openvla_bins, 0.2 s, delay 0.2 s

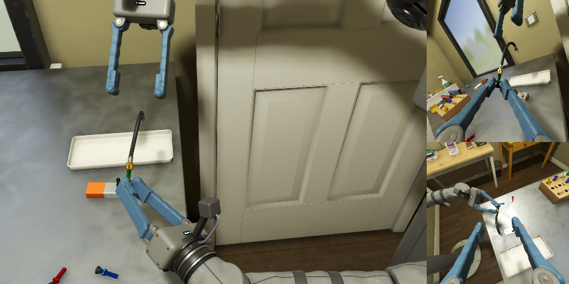R -133 -94 721, -10 100 -1, -99 -10 11, 68. L -141 79 713, -64 -57 50, 58 6 81, 12. Camera 671, 0 -73 -68

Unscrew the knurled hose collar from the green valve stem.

125 159 127 128 130 128 90 128 128 128 128 128 128 0
